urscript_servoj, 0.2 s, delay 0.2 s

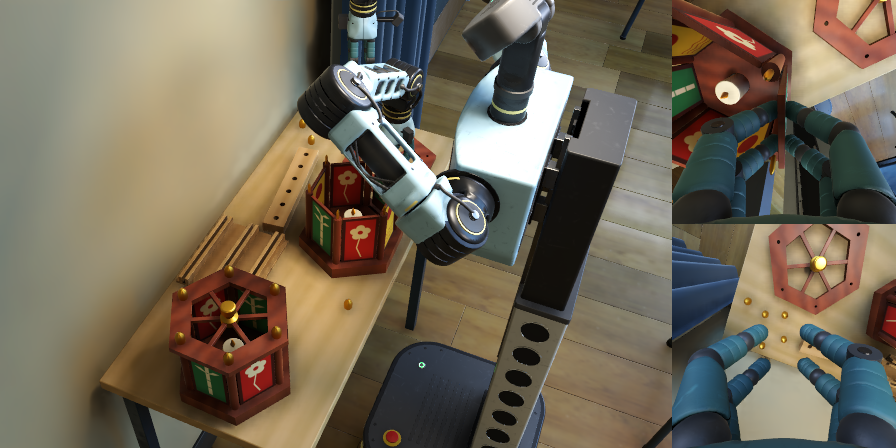R joints 120 69 -110 107 -78 94 101, 443 -323 244, 0 0 -100, -43 90 0, 28, tips 19 -22 131, 19 22 131, -19 21 131, -19 -22 131. L joints 124 -6 -108 108 -62 64 -18, 280 -88 177, 2 3 -100, -48 -88 -4, 0, tips 18 6 130, 19 -9 130, -19 -9 130, -19 6 130. Torso joints 696. Base. Camera -65 1085 1285, 25 -64 -73, -92 -39 2
servoj([2.0885, 1.2022, -1.9191, 1.8751, -1.3579, 1.6459, 1.7713]) # right
rq_move(192) # right
set_thumb([0.019, -0.022, 0.131]) # right
set_index([0.019, 0.022, 0.131]) # right
set_middle([-0.019, 0.021, 0.131]) # right
set_ring([-0.019, -0.022, 0.131]) # right
servoj([2.1650, -0.1018, -1.8873, 1.8807, -1.0741, 1.1210, -0.3108]) # left
rq_move(255) # left
set_thumb([0.018, 0.006, 0.130]) # left
set_index([0.019, -0.009, 0.130]) # left
set_middle([-0.019, -0.009, 0.130]) # left
set_ring([-0.019, 0.006, 0.130]) # left
set_torso([0.696])
set_base([0.000, 0.000, 0.0000])

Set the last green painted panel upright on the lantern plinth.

rq_move(191) # right
set_thumb([0.019, -0.022, 0.132]) # right
set_ring([-0.019, -0.021, 0.130]) # right
servoj([2.1614, -0.0763, -1.9035, 1.9011, -1.0857, 1.1127, -0.3197]) # left
set_thumb([0.018, -0.024, 0.109]) # left
set_index([0.019, 0.034, 0.089]) # left
set_middle([-0.019, 0.035, 0.090]) # left
set_ring([-0.019, -0.036, 0.090]) # left
set_base([0.000, 0.000, -0.0001])
